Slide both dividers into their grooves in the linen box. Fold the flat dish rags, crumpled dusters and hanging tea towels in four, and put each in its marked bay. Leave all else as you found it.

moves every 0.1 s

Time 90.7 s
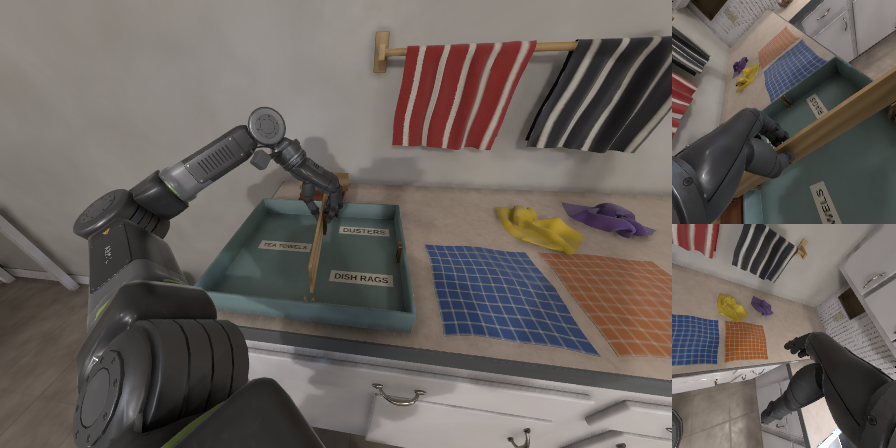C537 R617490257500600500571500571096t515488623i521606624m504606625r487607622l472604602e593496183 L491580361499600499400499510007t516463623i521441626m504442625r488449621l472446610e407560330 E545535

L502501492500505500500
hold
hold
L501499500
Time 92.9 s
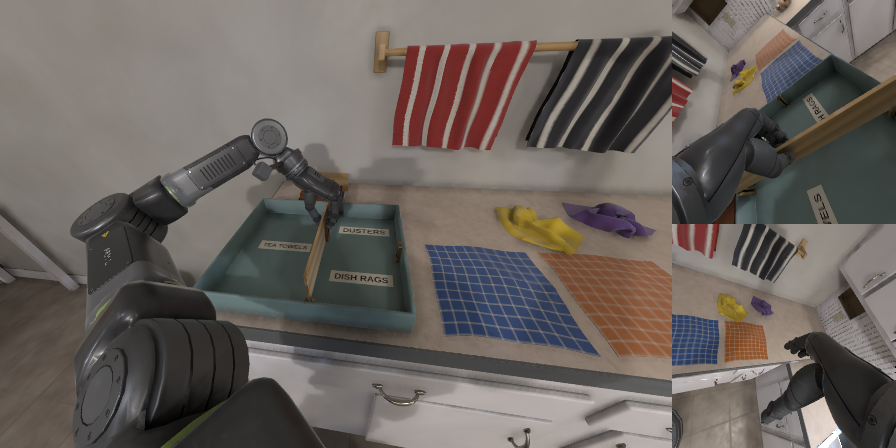C537 R617490257500600500571500571096t515488623i521606624m504606625r487607622l472604602e593496183 L492585361501600499401501511004t516463623i520443625m504447624r488448621l473447608e406561329 E545535

L501505499t496464480m501502499
L501505499
L501505499
L501505500
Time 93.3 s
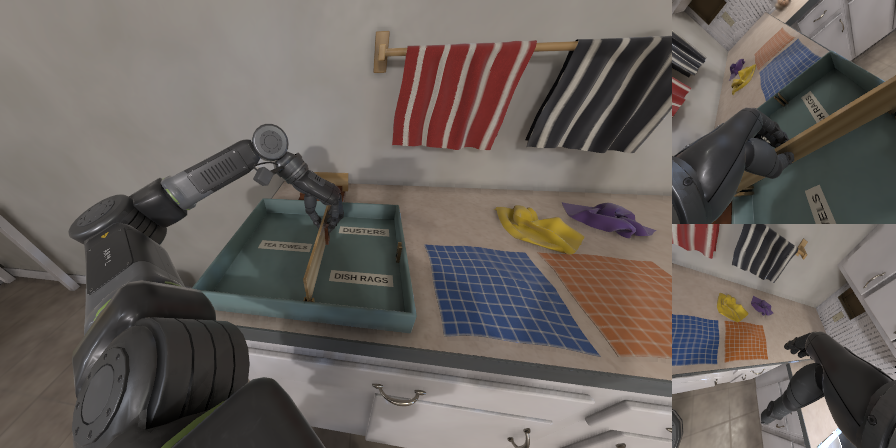C537 R617490257500600500571500571096t515488623i521606624m504606625r487607622l472604602e593496183 L492587361501600499401501511004t515463623i520443625m504446624r488448621l473446609e406562328 E545535

L501505499
L501505499
L501504499
L501504500
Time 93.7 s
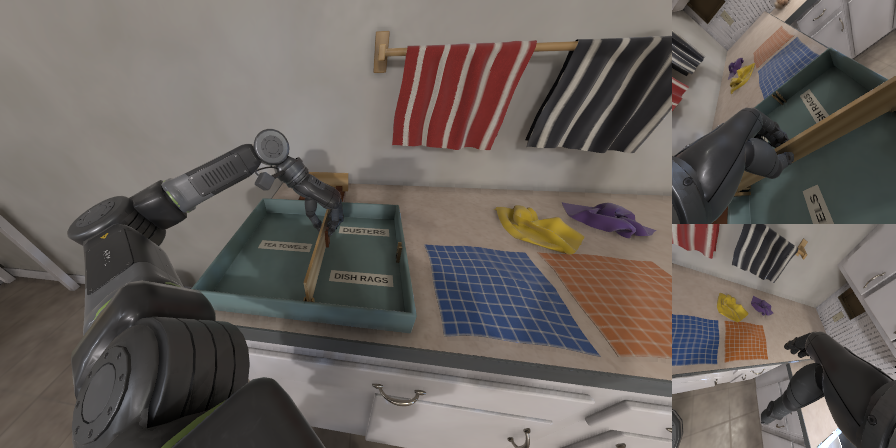C537 R617490257500600500571500571096t515488623i521606624m504606625r487607622l472604602e593496183 L492590361501600499401501511004t515463623i520443625m504446624r488448621l473446609e405562328 E545535

L501505500
L501505499m500502499r502510494l499501500
L501505499
L501505499
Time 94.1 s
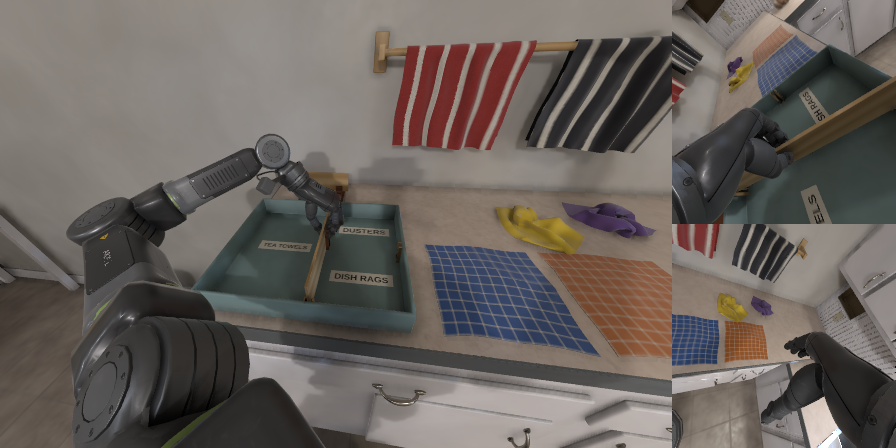C537 R617490257500600500571500571096t515488623i521606624m504606625r487607622l472604602e593496183 L492592361501600499401501511004t515463623i520443625m504446624r489448621l472446609e405563327 E545535

L501505499r500508495
L501505499
L501504500
L501504500
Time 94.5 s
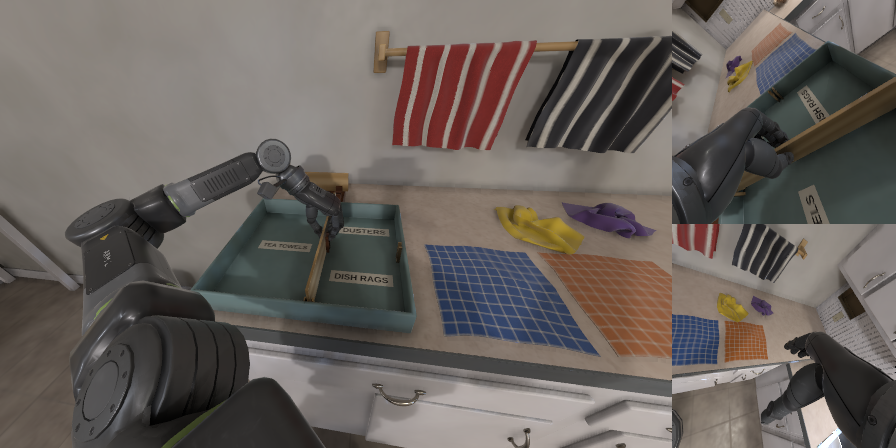C537 R617490257500600500571500571096t515488623i521606624m504606625r487607622l472604602e593496183 L492594361501600499401501511004t515463623i520443625m504446624r488447620l472446609e405563327 E545535

L501505499
L501505499
L501505499m500501500l500502500
L501505499
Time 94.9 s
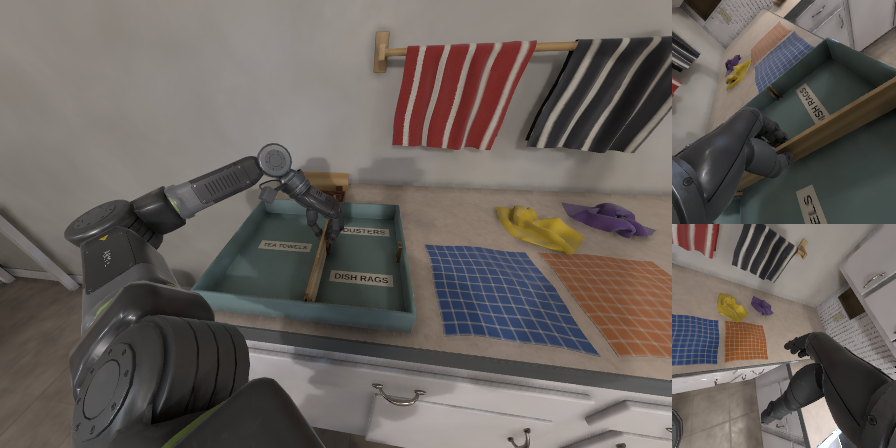C537 R617490257500600500571500571096t515488623i521606624m504606625r487607622l472604602e593496183 L492597361501600499401501511004t515463623i520443625m504446624r488447620l472447609e404563327 E545535

L501505499
L501505499
L501504500l500500499
L501503500
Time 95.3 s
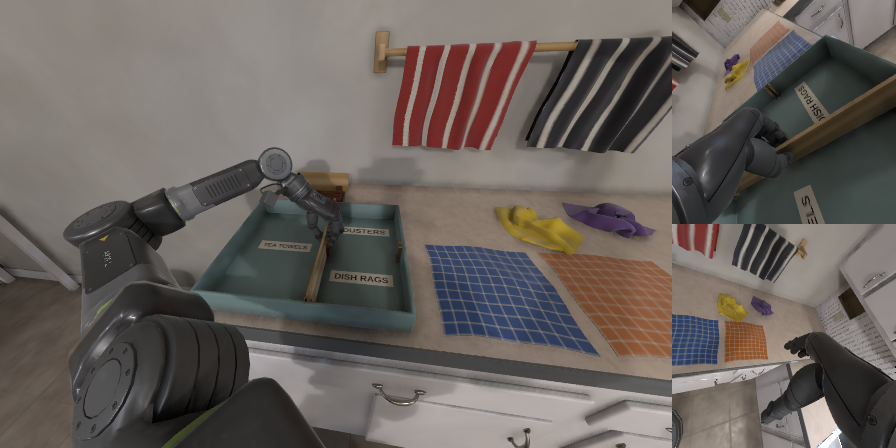C537 R617490257500600500571500571096t515488623i521606624m504606625r487607622l472604602e593496183 L492598361501600499401501511004t515463623i520443625m504446624r488447620l471447609e404564326 E545535

hold
Ll501502500
L501499500
hold
hold
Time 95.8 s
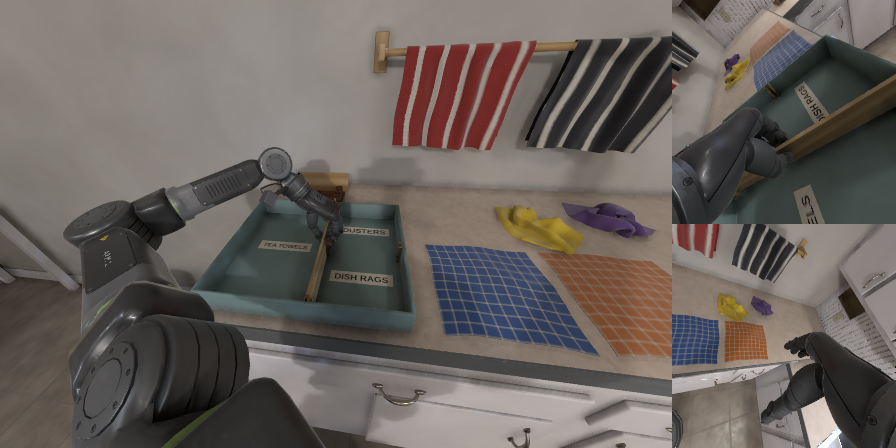C537 R617490257500600500571500571096t515488623i521606624m504606625r487607622l472604602e593496183 L492598361501600499401501511004t514463623i520443625m504446624r488447620l472446609e404564326 E545535

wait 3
L501500499t498476489i500517493m500501500r501505497l500501500
Lt499494498i500504499m500501500r500501499l500501500
Lt500501500i500499500m500499500r500499500l500499500
Lt500501500i500499500m500498500r500499500l500498500
Lt500501500i500498500m500497500r500498500
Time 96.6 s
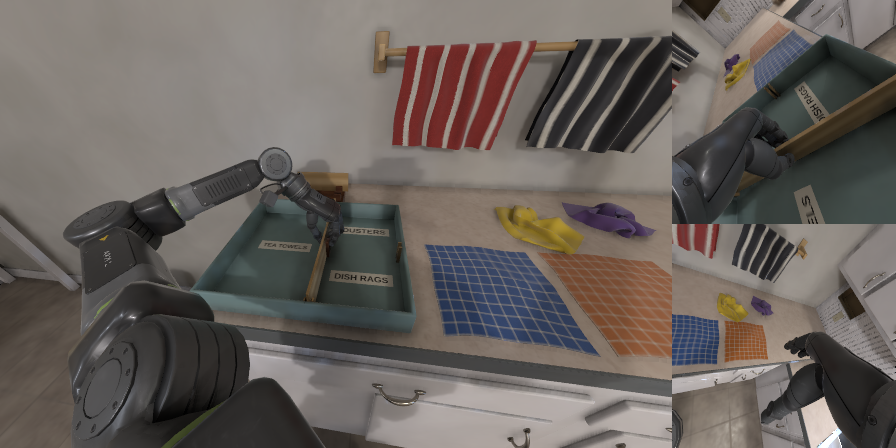C537 R617490257500600500571500571096t515488623i521606624m504606625r487607622l472604602e593496183 L492598361501600499401501511007t515466624i519441626m504446624r488446620l472446609e404564326 E545535

Lt500502499i500498499m500496500r500497500l500497500
Lt500506500i500494500m500490501r500491500l500494500
Lt500511500i501488499m500483500r500490501l500485500
Lt500510501i501490500m501484500r500489501l500488500
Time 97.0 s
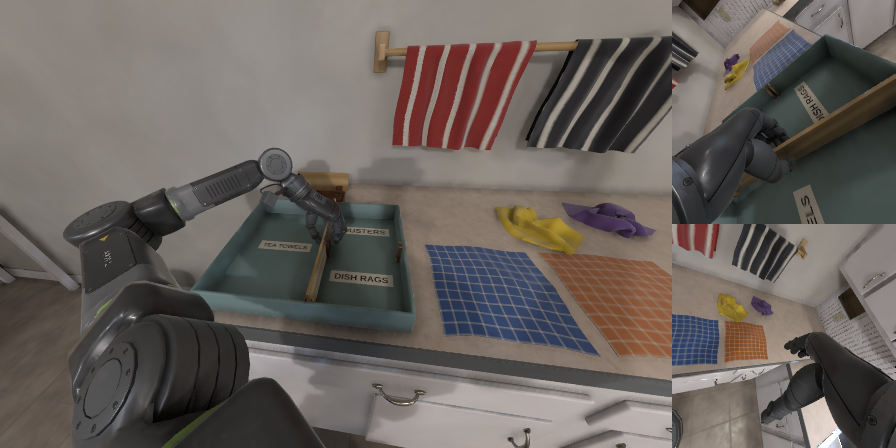C537 R617490257500600500571500571096t515488623i521606624m504606625r487607622l472604602e593496183 L492599361501600499401501511026t515473624i520432625m504432625r488437621l472435610e404564326 E545535

Lt500506501i501495500m500493501r500491501l500491500
Lm500500501l500495500
hold
L501496500m500501500r500498500l500497500
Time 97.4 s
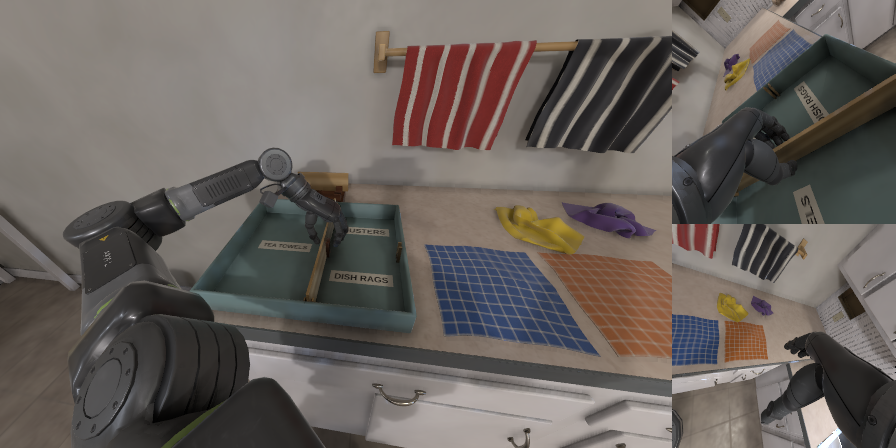C537 R617490257500600500571500571096t515488623i521606624m504606625r487607622l472604602e593496183 L492599361501600499401501511033t515477624i520429626m504429625r487429622l472428610e404564326 E545535

L501488500r500499500
L501478499t500502500i501499500m500498500r500498500l500498500
L501468499
L501464500m500499500
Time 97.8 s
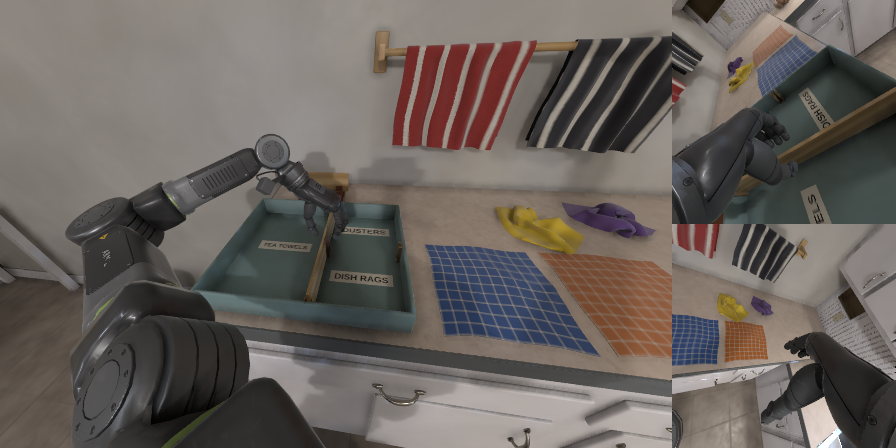C537 R617490257500600500571500571096t515488623i521606624m504606625r487607622l472604602e593496183 L492590361501600499401501511035t514478624i521429626m504428625r487427622l472426610e405563327 E545535

L501464504500498500500i500499500
L500468510500495500500
L499471520500489501500
L498475528500484501500
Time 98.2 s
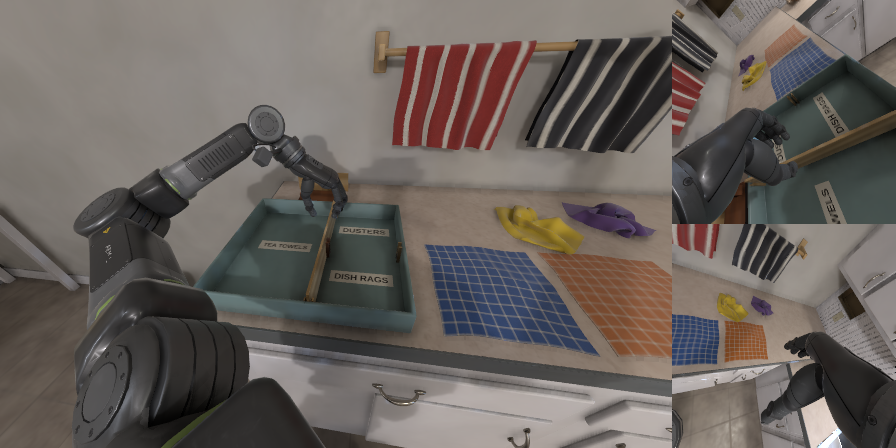C537 R617490257500600500571500571096t515488623i521606624m504606625r487607622l472604602e593496183 L491578366501600499400501502036t514479624i521428626m504428625r487427622l472426610e408559330 E545535

L497479534500481501500
L497483536501480501500
L497488534501481501500
L498492530501482501500
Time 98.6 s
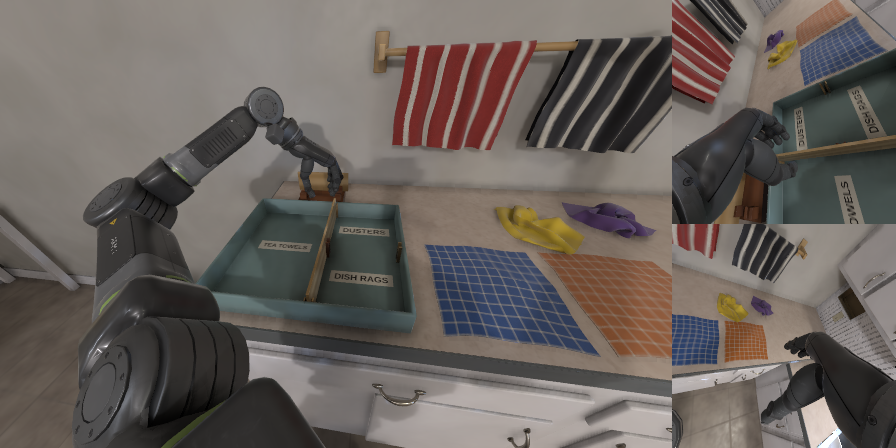C537 R617490257500600500571500571096t515488623i521606624m504606625r487607622l472604602e593496183 L490572379500600500403500476036t514479624i521428626m504428625r487427622l472426610e411556333 E545535

L498495527500483500500
L498496525500483500500
L498496524501483500500
L498496523501483500500
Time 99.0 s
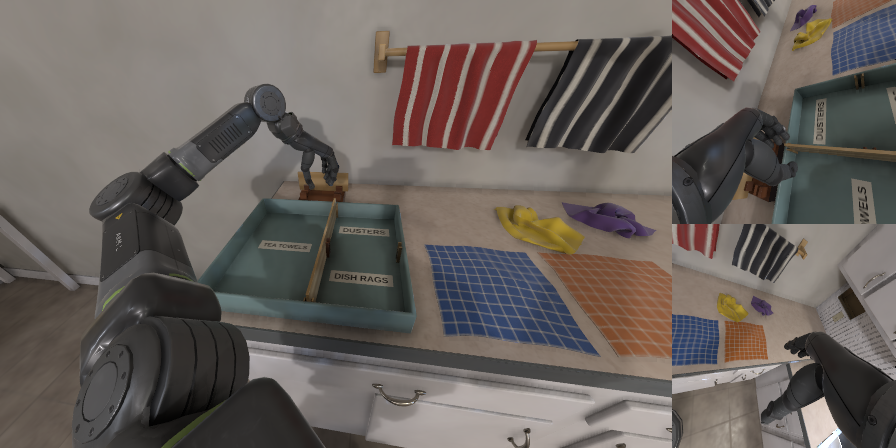C537 R617490257500600500571500571096t515488623i521606624m504606625r487607622l472604602e593496183 L489571390500600500411500455036t514479624i521428626m504428625r487427622l472426610e413554334 E545535

L498496522501484500500
L498497522500484501500
L499497522500484501500
L499498522501484500500e507493504
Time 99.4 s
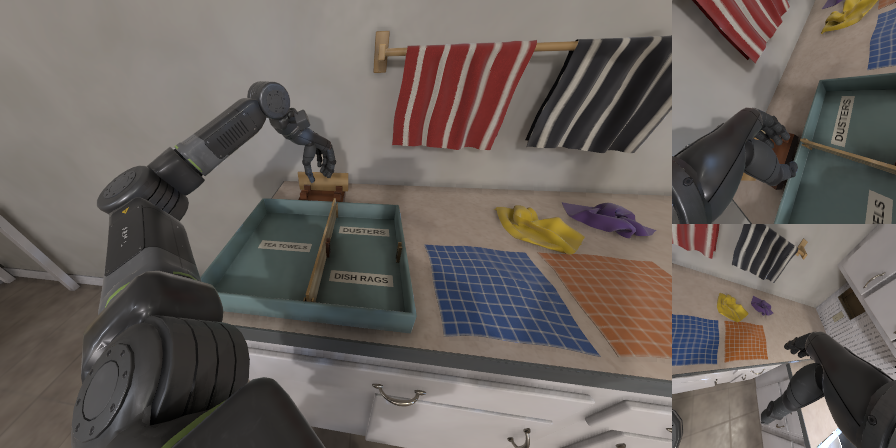C537 R617490257500600500571500571096t515488623i521606624m504606625r487607622l472604602e593496183 L488570398500600499423500437036t514479624i521428626m504428625r487427622l472426610e416553336 E545535

L499498522501484500500e506493503
L498498523501483500500e508491504
L498498523500483500500
L499498524500484500500
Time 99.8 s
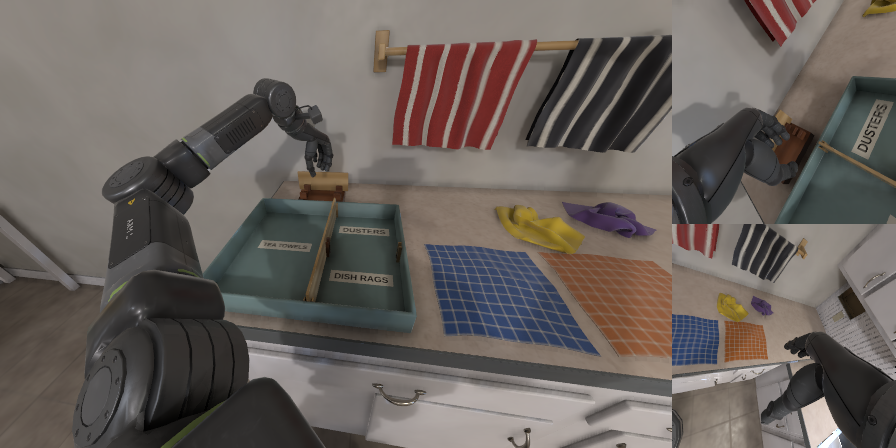C537 R617490257500600500571500571096t515488623i521606624m504606625r487607622l472604602e593496183 L487570406500600500437500423036t514479624i521428626m504428625r487427622l472426610e419549338 E545535

L500498525501484500500
L500499526501484501500
L500498527500483500500
L500500529500484500500t501499500i500501500m500501500r500501500
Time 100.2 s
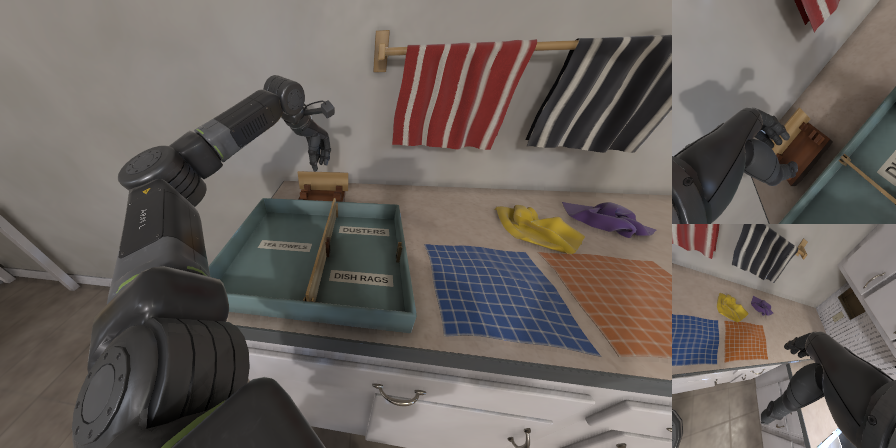C537 R617490257500600500571500571096t515488623i521606624m504606625r487607622l472604602e593496183 L486569418500600499457500410036t514479624i521428626m504428625r487427622l472426610e425546341 E545535

L500505533501484500500
L501510535501484501500l500501500
L501515536501484501500t500499500i500501500r500501500
L501517533500486500500
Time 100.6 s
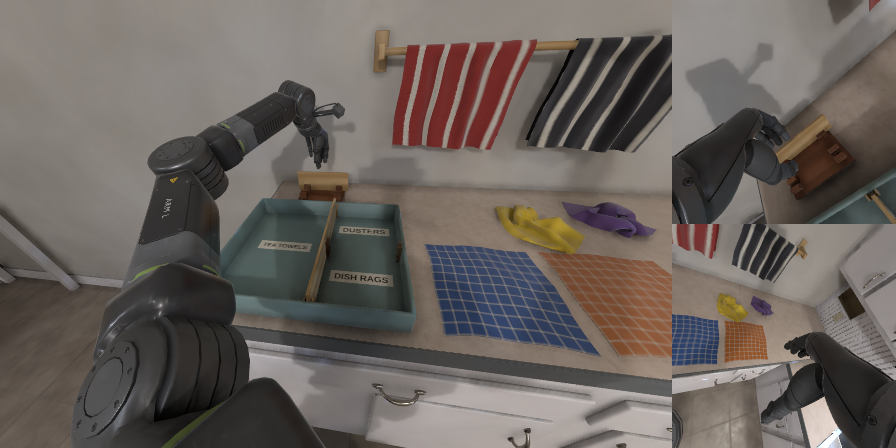C537 R617490257500600500571500571096t515488623i521606624m504606625r487607622l472604602e592496183 L486574432500600500477500403034t515478624i521429626m504429625r488428622l472426610e435543345 E545535

L501515528501489500500t500499500m500501500
L501511520501492500500
L501505510
hold
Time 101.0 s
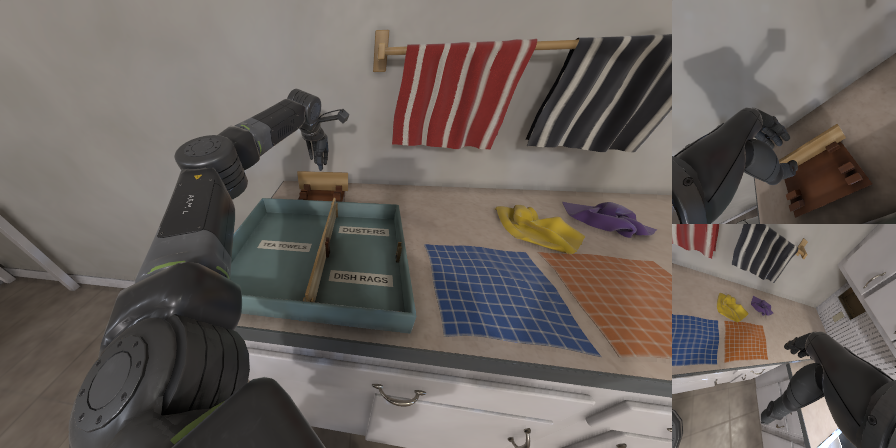C537 R617490257500600500571500571096t515488623i521606624m504606625r487607622l472604602e592496183 L486578439500600500486500401033t515477624i521429626m504430625r488429622l472426610e444543347 E545535

hold
hold
hold
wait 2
L500497498
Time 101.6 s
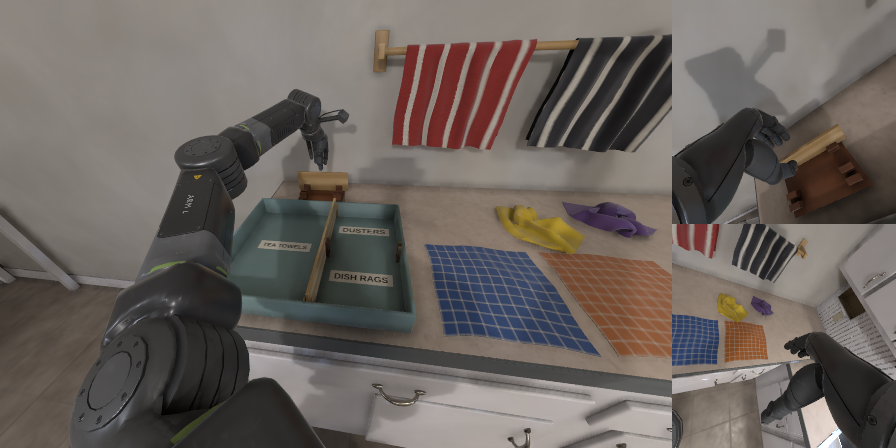C537 R617490257500600500571500571096t515488623i521606624m504606625r487607622l472604602e592496183 L486578439500600500486500401033t515477624i521429626m504430625r488429622l472426610e444543348 E545535

hold
hold
hold
L500503499i500501500l500501500
L499507500500499500500r500501500l500502500
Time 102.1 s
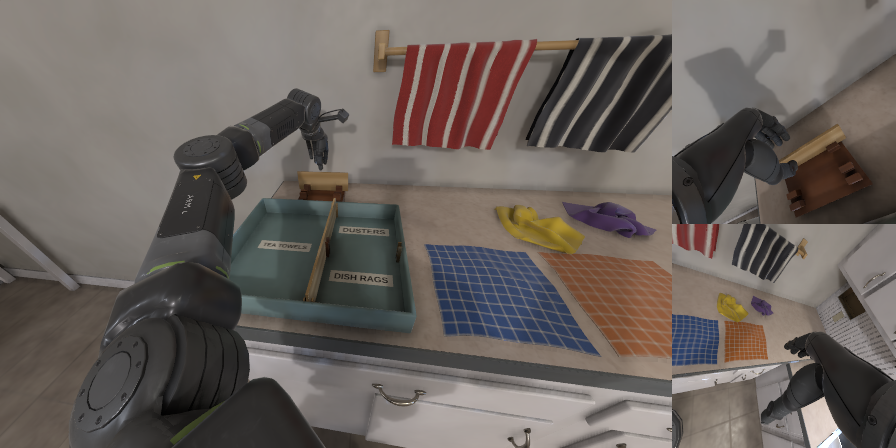C537 R617490257500600500571500571096t515488623i521606624m504606625r487607622l472604602e592496183 L486578439500600500486500401033t515477624i521429626m504430625r488429622l472427610e444543348 E545535

L499514501t500499500m500501500
L499519501t500497500i500502500m500502500r500502500l500502500
L500523501t500495499i500503499r500502500e498507501
L500522500t500498500i500502500m500502500r500502500l500502500e497504500
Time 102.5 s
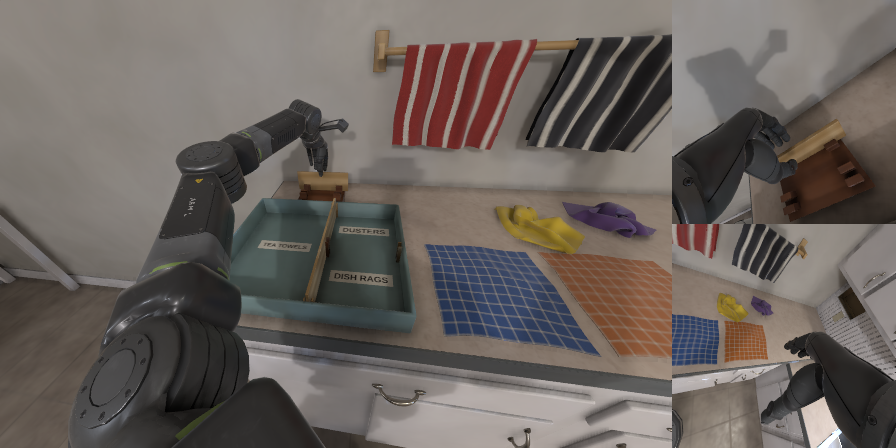C537 R617490257500600500571500571096t515488623i521606624m504606625r487607622l472604602e592496183 L486586440500600500487500401028t515475624i521432625m504431625r488431622l472429610e443546348 E545535

L501517499t500496500i500502500e498503500
L500511498t500492498i500504499m500502499
L500505498t500501500i499500500m500501500
Lt500503500i500499500
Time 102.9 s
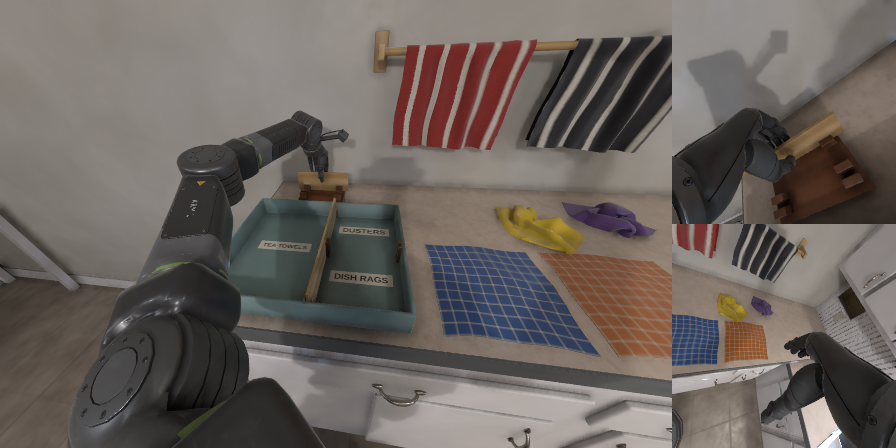C537 R617490257500600500571500571096t515488623i521606624m504606625r487607622l472604602e593496183 L486591440500600500487500401020t515469623i521435625m504433625r488432622l472430610e442547348 E545535

L500499499
hold
hold
Lt500496500i500504500m500505500r500505500l500505500
hold
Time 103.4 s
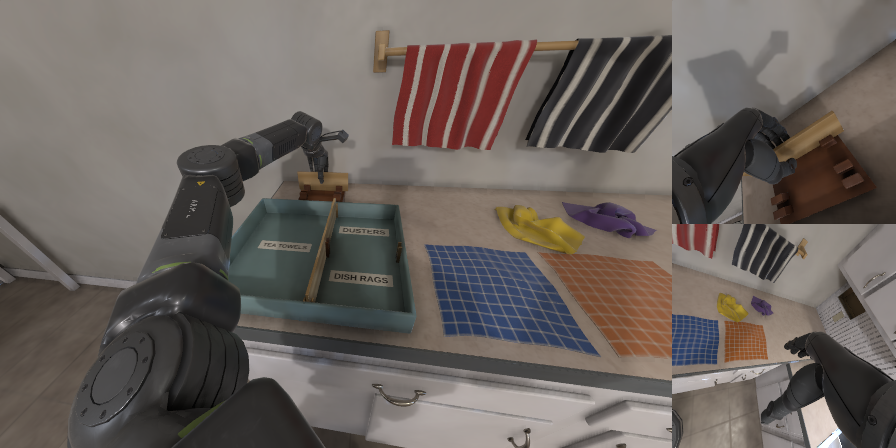C537 R617490257500600500571500571096t515488623i521606624m504606625r487607622l472604602e593496183 L486592440500600500487500401025t515473624i521433625m504434625r488433622l472431610e442547348 E545535

Li500504500m500505500r500505500l500506500
Lt500497500i500504500m500505500r500505500l500506500
Lt500497500i500504500m500505500r500505500l500506500
Li500504500m500505500r500505500l500506499
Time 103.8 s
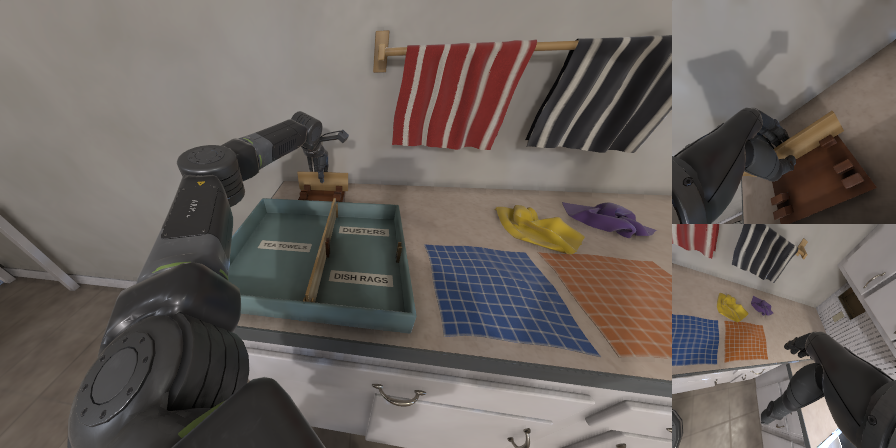C537 R617490257500600500571500571096t515488623i521606624m504606625r487607622l472604602e593496183 L486592440500600500487500401015t515469624i521438625m504440625r488439622l472438610e442547348 E545535

Lt500497500i500505500m500505500r500505500l500506499
Lt499497500i500505500m500505500r500505500l500506500
Lt499496500i500505500m500505500r500505500
Lt500496500i500505500m500502499r500505500l500503500
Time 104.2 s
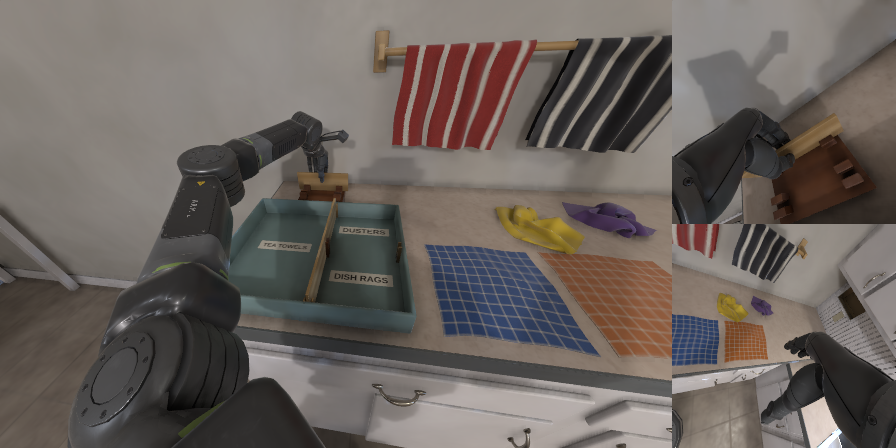C537 R617490257500600500571500571096t515488623i521606624m504606625r487607622l472604602e593496183 L486591440500600500487500401005t515465624i521445625m504446626r488446622l472446609e442547348 E545535

Lt500501500i500505500m500500499
Lt502485495i499507497m500505497r500502499l500503500
Lt504470486i499514493m501510496r501505498
Lt506459476i498520488m501513494r501507497
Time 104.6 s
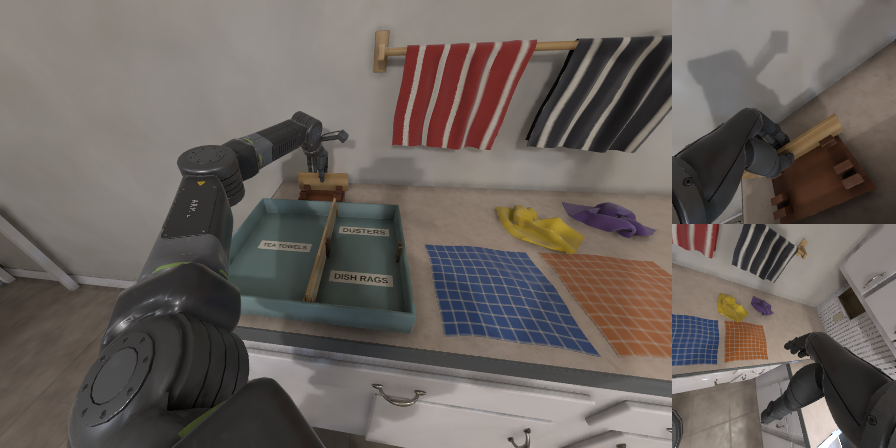C537 R617490257500600500571500571096t515488623i521606624m504606625r487607622l472604602e593496183 L486591440500600500487500401002t515464624i521447625m504447625r487447622l472448609e442547348 E545535

Lt506460477r501506497l501503499
Li497520489m501513493r501506497
Lr501507497l501503499
Lr501506497
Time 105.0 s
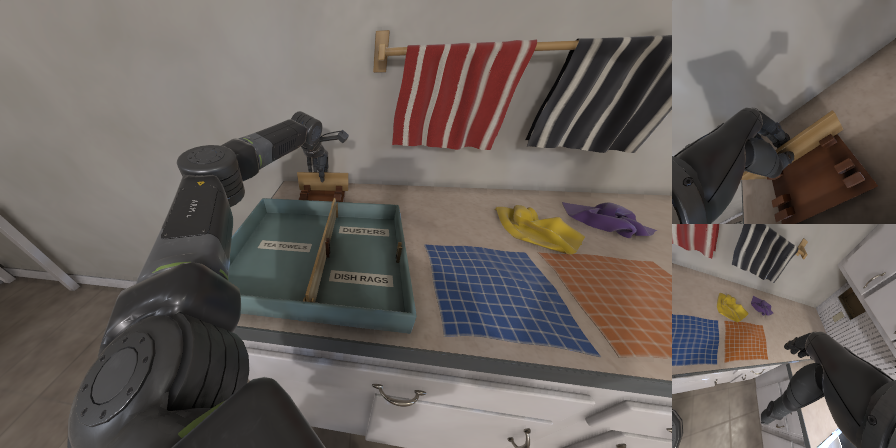C537 R617490257500600500571500571096t515488623i521606624m504606625r487607622l472604602e593496183 L486592440500600500487500401000t516463623i522448625m508448625r488448621l472450609e442547348 E545535

hold
L501497498
L501491498
L500482498
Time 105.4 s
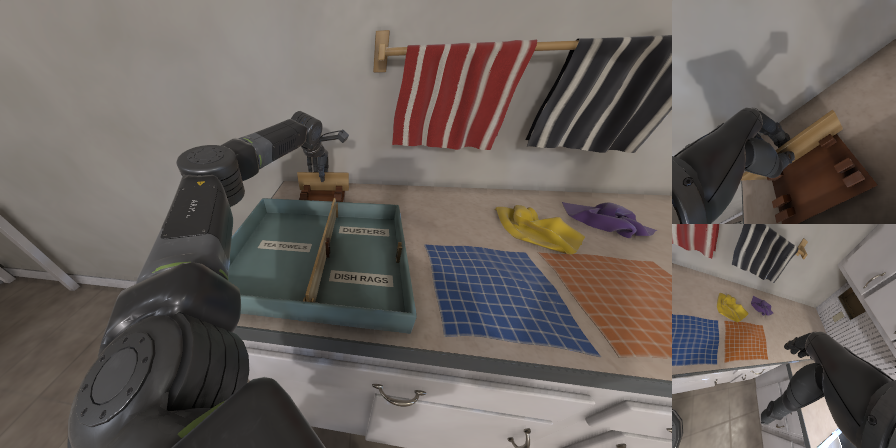C537 R617490257500600500571500571096t515488623i521606624m504606625r487607622l472604602e593496183 L486591440500600500487500401000t516463623i522448625m509448625r488449621l473450609e442547348 E545535

L500472499m496514493l502502499
L500465497
L502460491
L504460483t503461478i497521489m496514492r501503499l499500500
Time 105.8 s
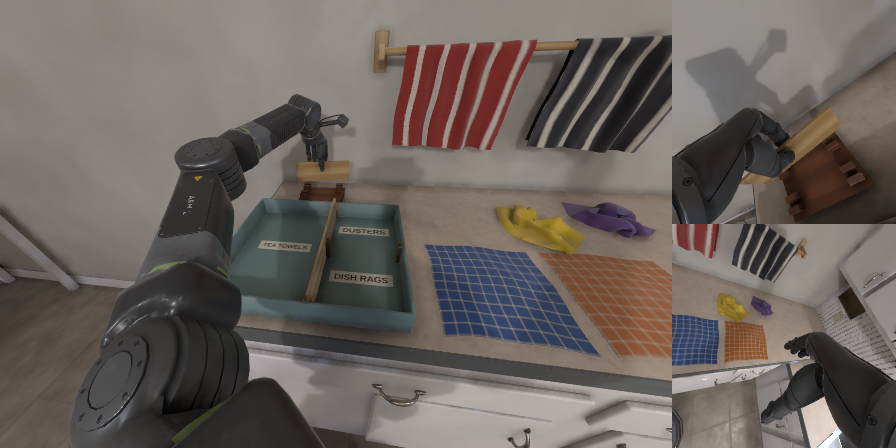C537 R617490257500600500571500571096t515488623i521606624m504606625r487607622l472604602e593496183 L486579439500600500487500401000t517462623i522447625m509449625r488450620l474452608e443543347 E545535

L507470476
L508484471
L511493467t503463478i498524488
L514496464499500500500e482498493
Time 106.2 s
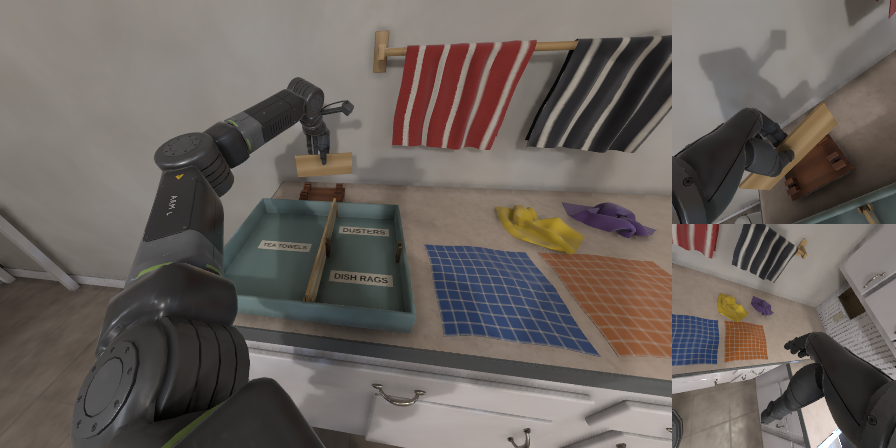C537 R617490257500600500571500571096t515488623i521606624m504606625r487607622l472604602e593496183 L489572429500600500487500401000t517461623i521445625m506448625r488451620l473451609e437542345 E545535

L517497461
L519497459
L520497457
L520497456
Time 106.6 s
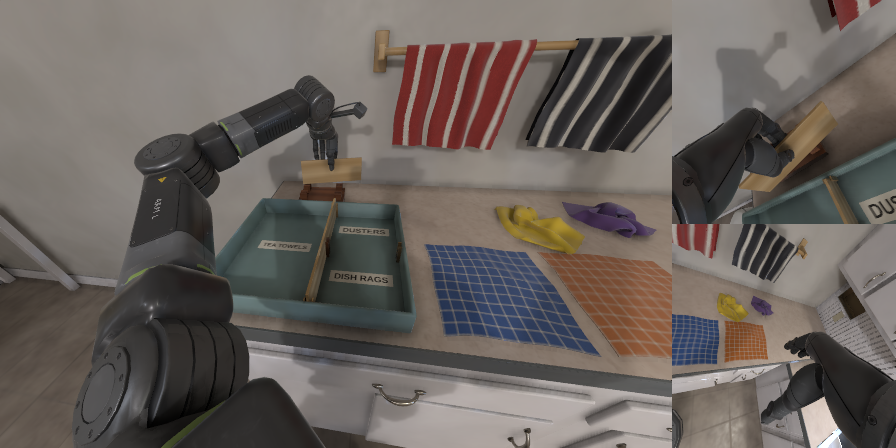C537 R617490257500600500571500571096t515488623i521606624m504606625r487607622l472604602e592496183 L496571414500600500487500401000t517460623i521445626m506448625r489451620l473451609e432542343 E545535

L520498455
L519499455t502464479i498526486
L518499456e497497498
L516499458e498495498
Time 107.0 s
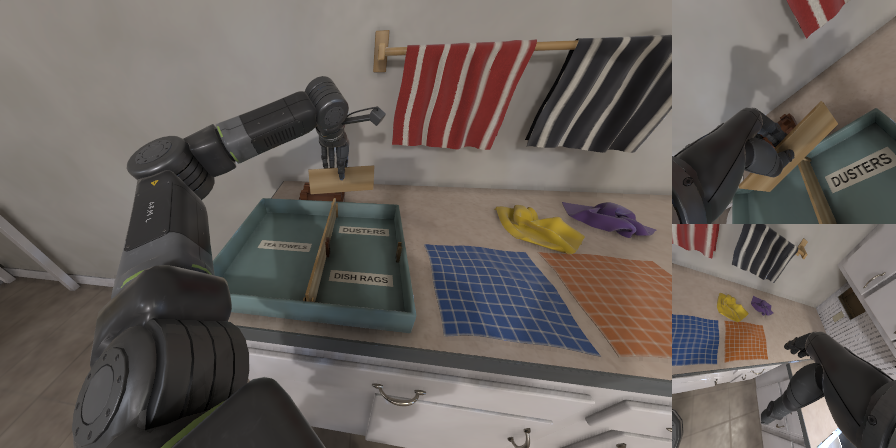C537 R617490257500600500571500571096t515488623i521606624m504606625r487607622l472604602e592495183 L503571399500600500487500401000t517460623i521445626m506448625r488451620l473451609e429542342 E545535

L515499458e500495499
L514501458e502497500
L513503459e502497500
L513505459e502496500
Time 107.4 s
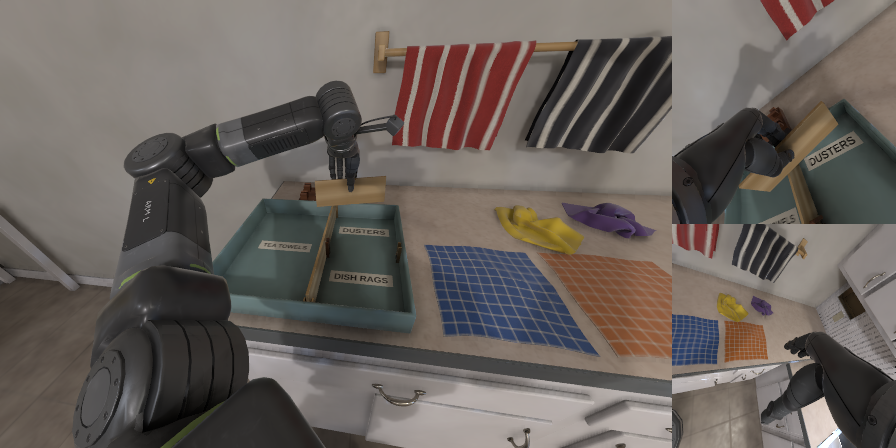C537 R617490257500600500571500571096t515488623i521606624m504606625r487607622l472604602e593496183 L509572382500600500487500401000t517460623i521445626m506448625r488451620l473451609e429541342 E545535

L512507458
L511508459t501465480m499515491r500501500
L510508461
L509508464
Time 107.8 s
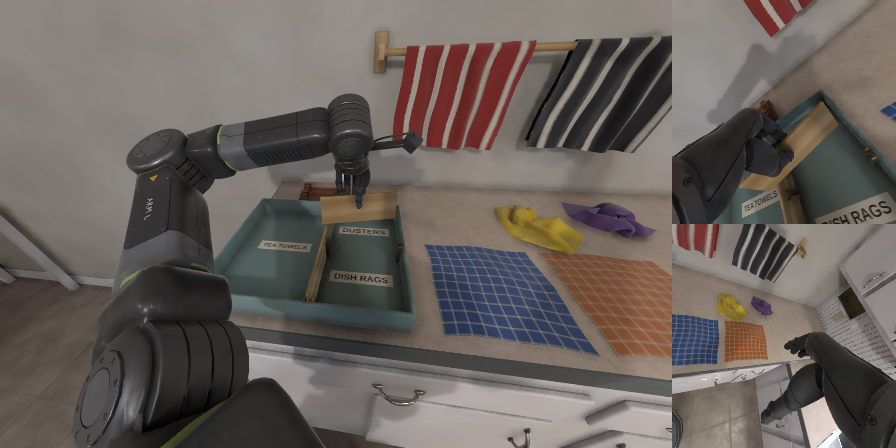C537 R617490257500600500571500571096t515488623i521606624m504606625r487607622l472604602e593496183 L513575366500600500487500401000t517460623i521445626m504448625r488450621l473451609e431539343 E545535

L507507471m501514492r500503499
L505505478
L503502487
Lt501465480m503512493
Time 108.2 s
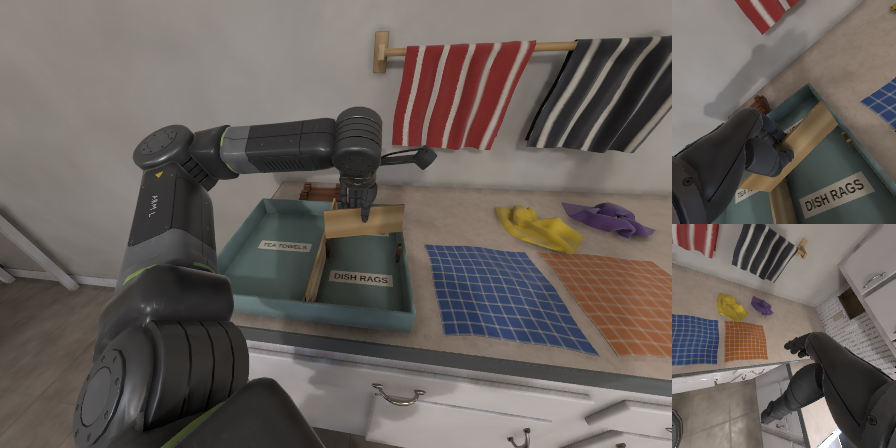C537 R617490257500600500571500571096t515488623i521606624m504606625r487607622l472604602e592496183 L515577357500600500487500401000t517461623i521445626m502449625r488451621l473451609e434538343 E545535

hold
hold
hold
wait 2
L501500500t500465480
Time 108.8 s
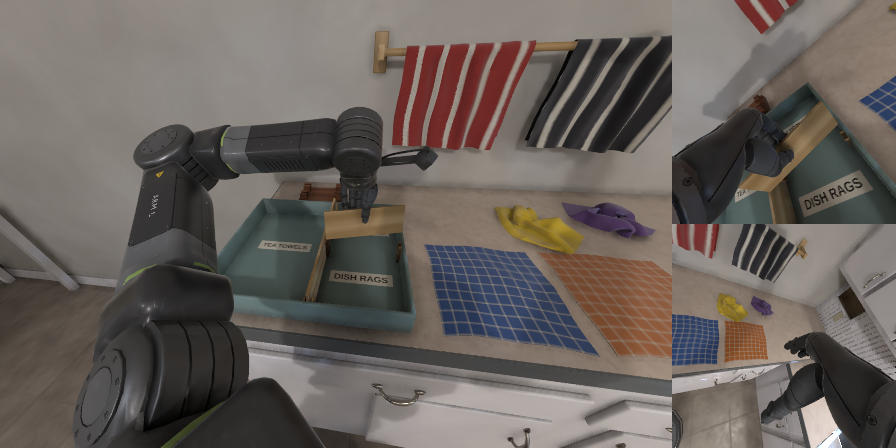C537 R617490257500600500571500571096t515488623i521606624m504606625r487607622l472604602e592496183 L515577357500600500487500401000t517461623i521445626m501449625r488451621l473451609e434538343 E545535

hold
hold
hold
L500499499501502500500t499465481
L500499499503505500500
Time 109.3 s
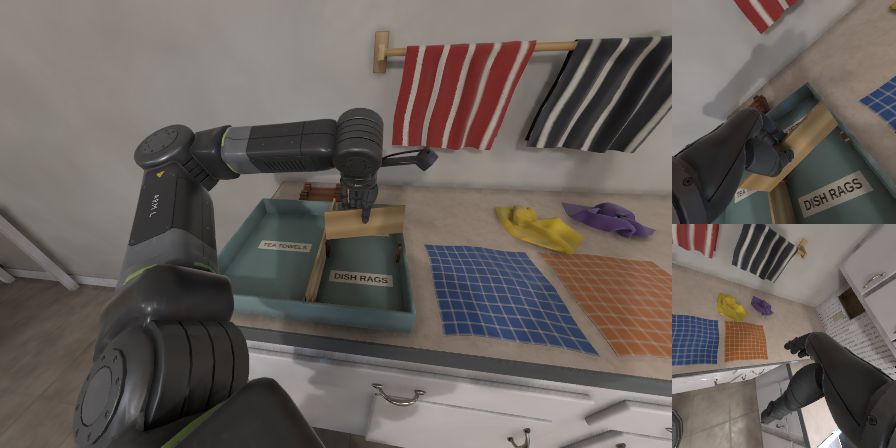C537 R617490257500600500571500571096t515488623i521606624m504606625r487607622l472604602e592496183 L515578357500600500486500401000t516461623i521445626m501449625r488451621l473451609e434538343 E545535

L499499499505508500500
L499499498506511500500
L499499498506511500500
L500500498505510499500t499465480m504513492
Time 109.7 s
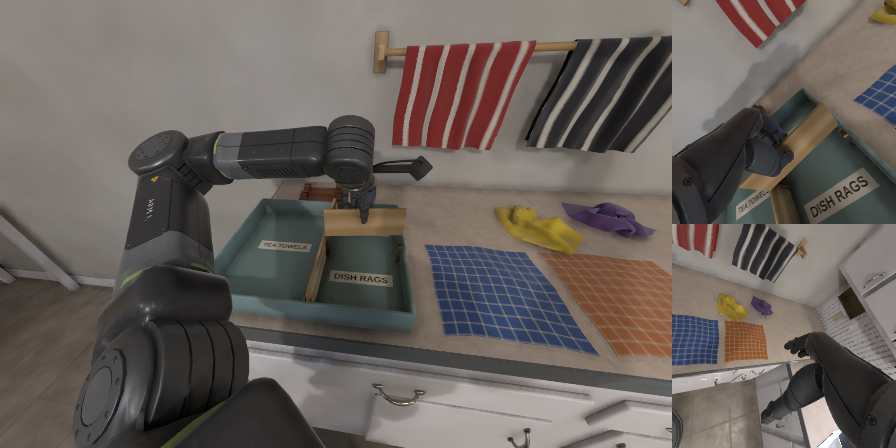C537 R617490257500600500571500571096t515488623i521606624m504606625r487607622l472604602e592496183 L515578357501600507474507404000t516461623i521445626m501449625r488451621l473451609e431540343 E545535

L500501499505508500500
L500501499504507500500
L500501499503505500500
L500502499502504500500
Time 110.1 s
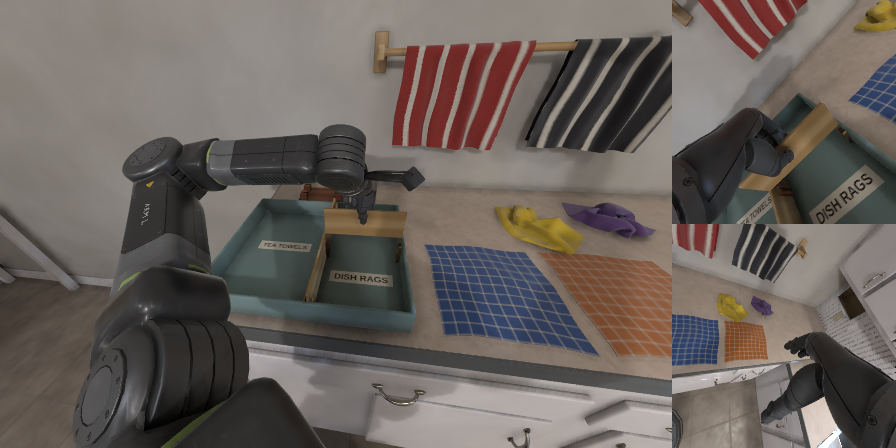C537 R617490257500600500571500571096t515488623i521606624m504606625r487607622l472604602e592496183 L515578357502599512465512407000t516461623i521445626m501449625r488451621l473451609e428543342 E545535

L500505499
L500508499t498465481i498526486e497500499
L501508500
L501506500m504514491
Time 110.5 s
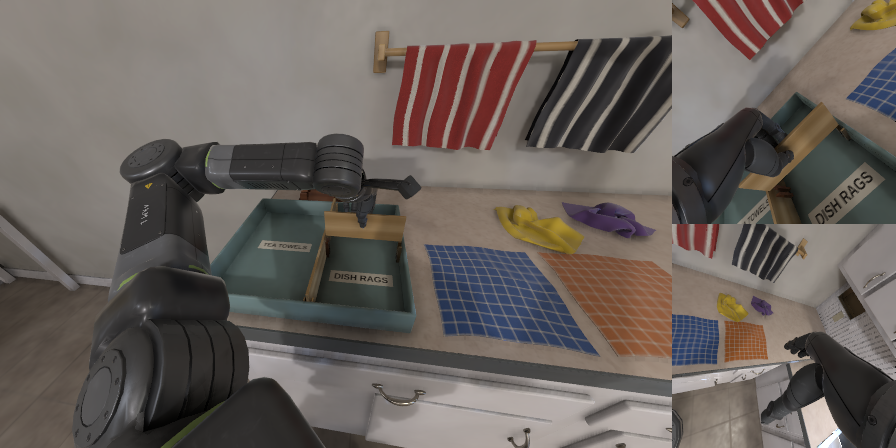C537 R617490257500600500571500571096t515488623i521606624m504606625r487607622l472604602e593496183 L515581357502599513463513408000t516461623i521445626m501449625r488451621l473451609e427543341 E545535

L500504499
hold
hold
hold
L501499500
